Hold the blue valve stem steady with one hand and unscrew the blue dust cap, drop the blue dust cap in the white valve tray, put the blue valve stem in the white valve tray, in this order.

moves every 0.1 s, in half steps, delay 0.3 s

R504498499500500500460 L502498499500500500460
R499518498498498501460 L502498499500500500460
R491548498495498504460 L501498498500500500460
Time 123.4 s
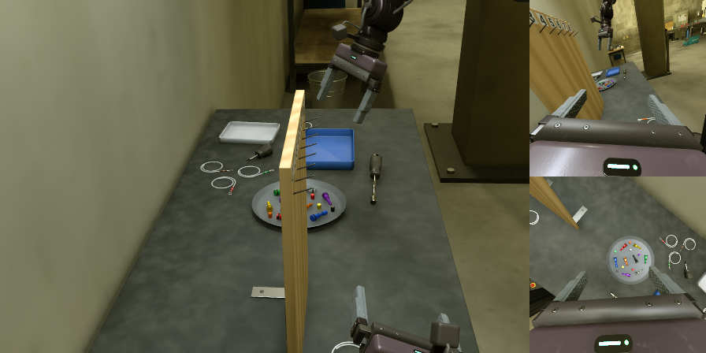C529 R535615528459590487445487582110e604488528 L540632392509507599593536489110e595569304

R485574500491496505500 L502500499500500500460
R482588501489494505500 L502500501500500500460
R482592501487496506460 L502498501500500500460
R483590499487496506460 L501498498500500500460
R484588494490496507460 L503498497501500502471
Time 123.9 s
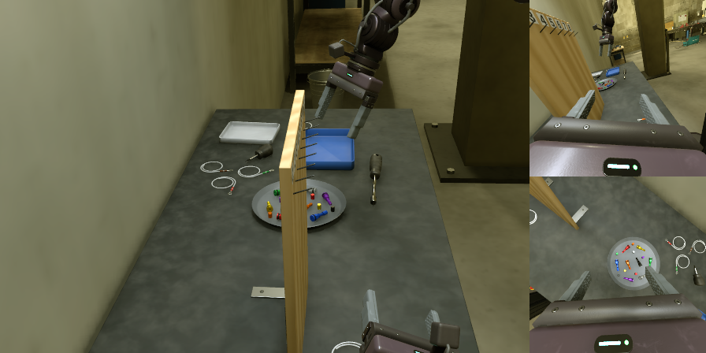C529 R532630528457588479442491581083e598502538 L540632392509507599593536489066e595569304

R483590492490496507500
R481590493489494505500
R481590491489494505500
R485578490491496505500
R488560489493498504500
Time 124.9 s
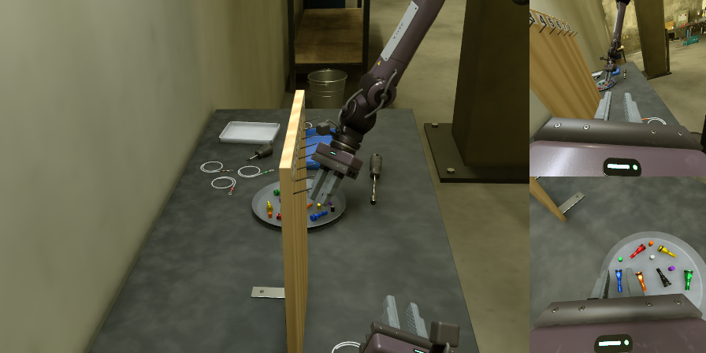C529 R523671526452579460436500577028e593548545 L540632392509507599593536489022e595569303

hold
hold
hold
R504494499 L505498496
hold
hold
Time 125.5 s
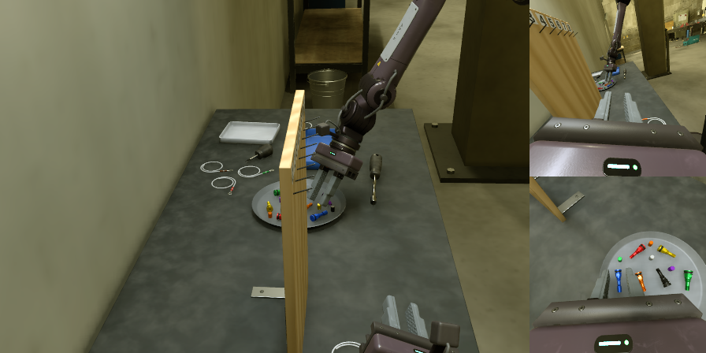C529 R523671526452579461436500577028e593548545 L540632392509507599593536489022e595569304

hold
R501500496
R493512491
R487524485
R487532485
R491532490502502499500
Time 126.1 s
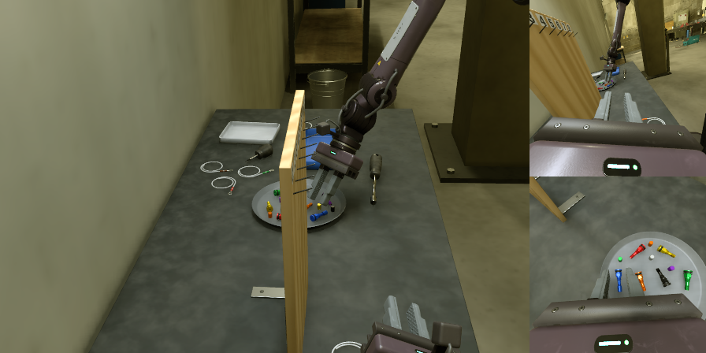C529 R523671525452579461436500577028e593549545 L541631392509507599593536489022e595569303

R496526495
R501518498
R503508497
hold
hold
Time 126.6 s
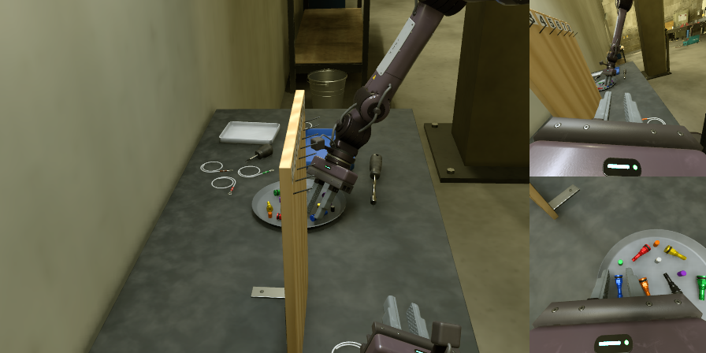C529 R520679523452579461437500578028e592558543 L541631392509507599593536489022e595569303

R502498499500500500472
hold
hold
hold
hold
hold
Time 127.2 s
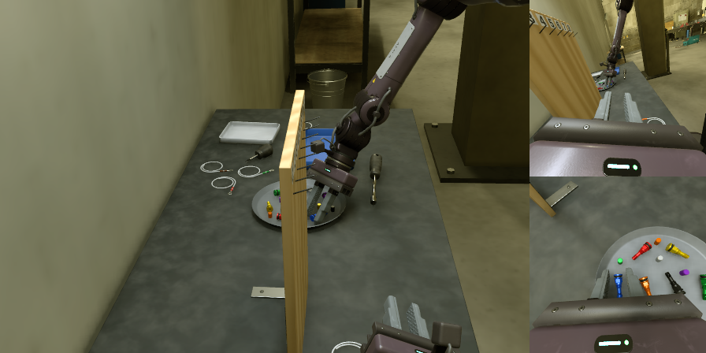C529 R520680523452579461437500578028e592558543 L541631392509507599593536489022e595569303

R501494498
R501468498
R502442499
R504428499
R503424497
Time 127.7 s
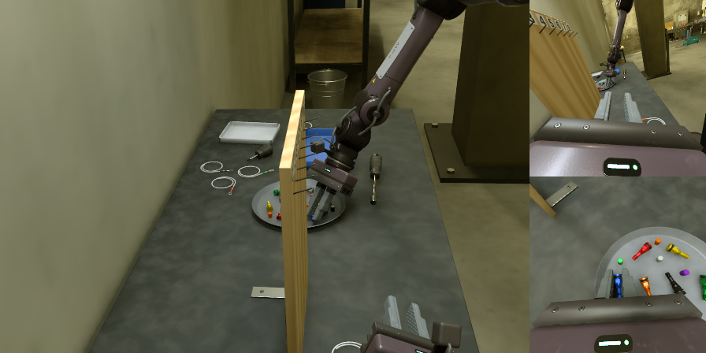C529 R520679523452579461437500578015e592556544 L541631392509507599593536489022e595569303

R501424498
R501426498
R499432498
R499444498
R502466499
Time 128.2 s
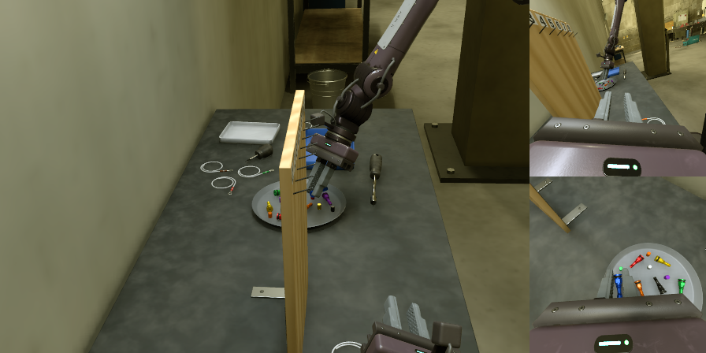C529 R520659523452579462437500578015e593536546 L541631392509507599593536489022e595569303

hold
hold
hold
hold
hold
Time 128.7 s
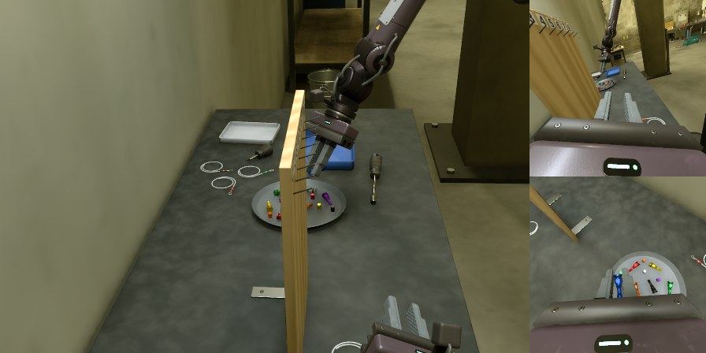C529 R520650523452579461437500578015e594529546 L541631392509507599593536489022e595569303

B499497500
B497491500
B495484500
B493477500
B490471500
B488466499
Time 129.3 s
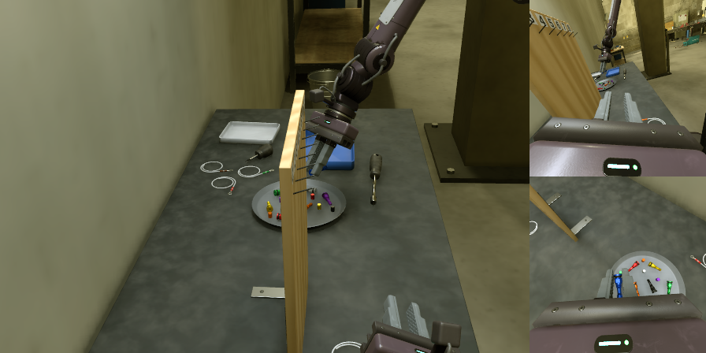C529 R520650524452579462437500578015e594529549 L541632394509507599593536489022e596569307

B487461499
B486456500
B484452500
B483448500
B482445499
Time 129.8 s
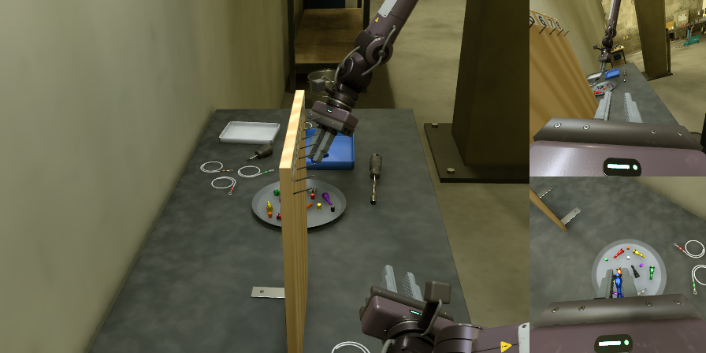C529 R523650544452579462437500578015e597529570 L544631414509507599593536489022e599569328

B481443499
B481441499
B481440500
R501498498 B480440500
B480441500
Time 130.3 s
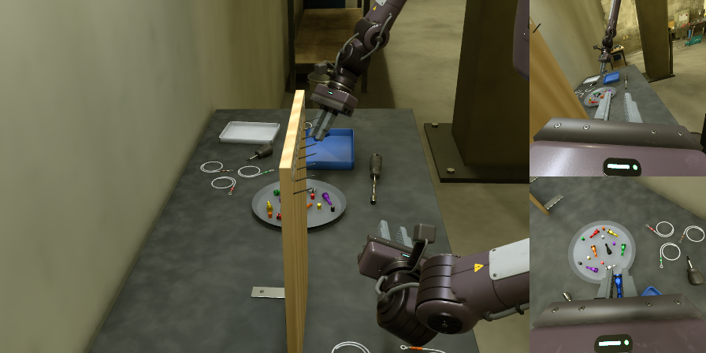C529 R527650576452579462437500578015e601529602 L548631445509507599593536489022e602569360

B481442499
B482444499
B483447500
B484451500
B485455500
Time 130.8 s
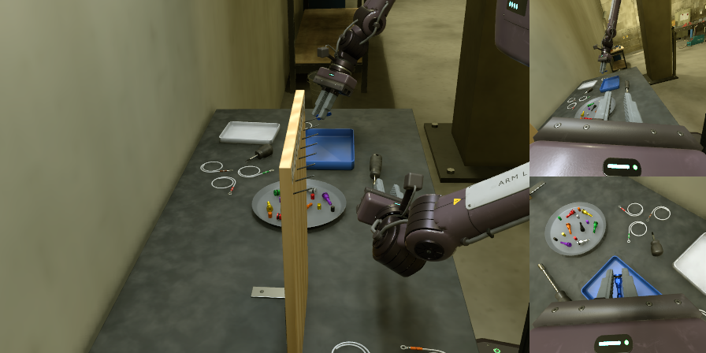C529 R531650610452579462437500578015e606529636 L552631480510507599592536488022e607569394

B486459500
B488464500
B490469499
B492475499
B494482500
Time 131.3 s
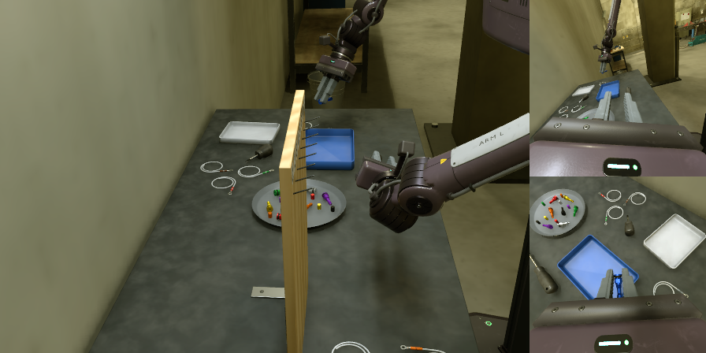C529 R535650637452579462437500578015e609529661 L556631506510507599593536488022e610569419

B496489500
B498495500
B500495496
B499489488
B498479478
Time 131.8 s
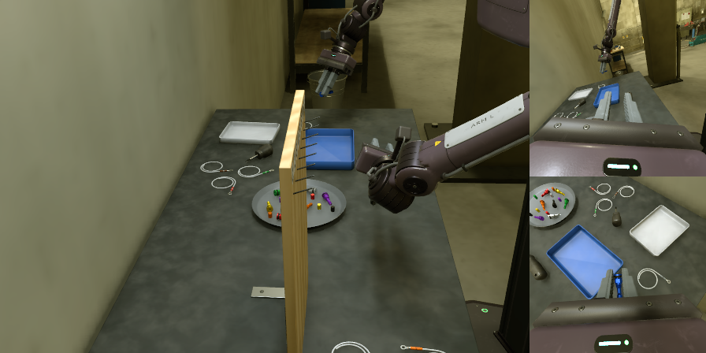C529 R537650648452579462438500578015e611529671 L557631518510507599592536488022e611569428

B496469469
R504504513498498501500 B495460460
B494454453
B494450448
B493447446
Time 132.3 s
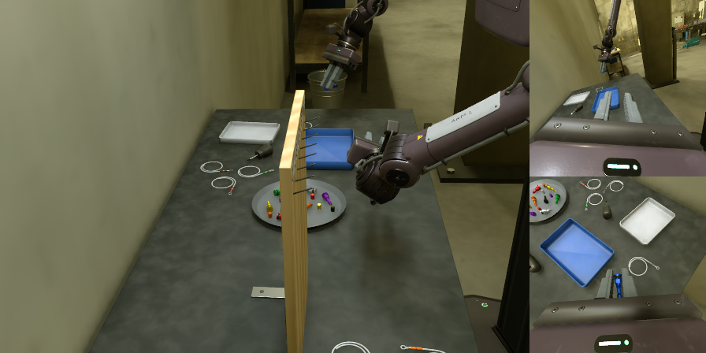C529 R544650666449579466444499583015e622530687 L554632534517507598591536482022e600569446

R503496495 B492446445
B492447445
B493449446
B494453451
B495458457
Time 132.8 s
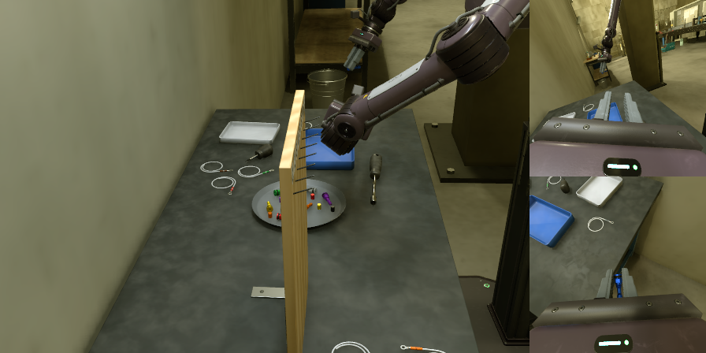C529 R571650716444579476461500592015e652529720 L554632584537507593586536463022e581569488

B496465465
B497474473
B498484483
B499493493
hold
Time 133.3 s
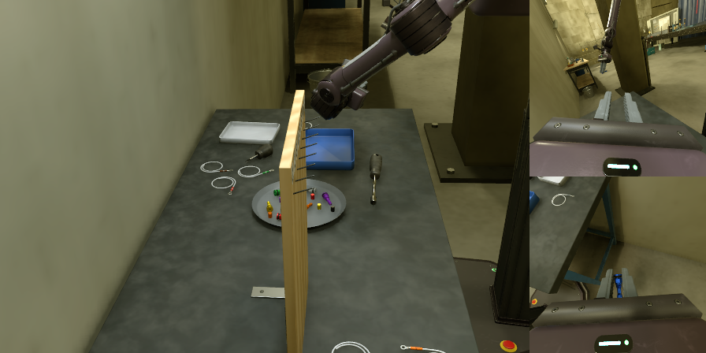C529 R600650751440579485477500597015e679529739 L562631624552507585578536449022e572569522

hold
hold
hold
hold
hold
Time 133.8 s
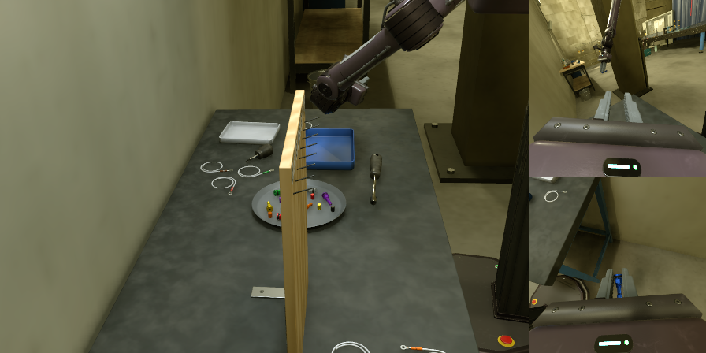C529 R604650753440579487479500598015e681529741 L563632627553507584577536448022e572569524

hold
hold
L501498496
hold
Re500504500 Le498504501
